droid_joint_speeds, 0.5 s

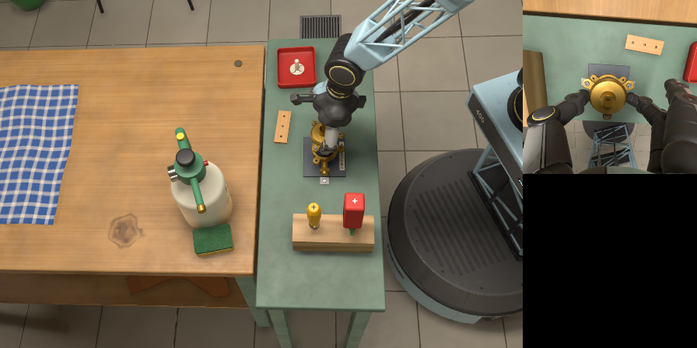R joints -6 18 -29 134 23 23 68, 518 -167 127, 15 -5 -99, -34 -94 0, 61, tips 0 -46 176, 30 99 175, 0 37 178, -30 99 175. Torso joints 468. Camera 786 477 1315, -6 -44 -89, -95 31 -9

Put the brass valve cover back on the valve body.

[0.05, 0.05, 0.06, 0.02, 0.08, -0.08, -0.04, 0.70, 0.000, 0.000, 0.000, 0.000, 0.000, 0.000, 0.000, 0.000, 0.000, 0.000, 0.000, 0.000, 0.000]
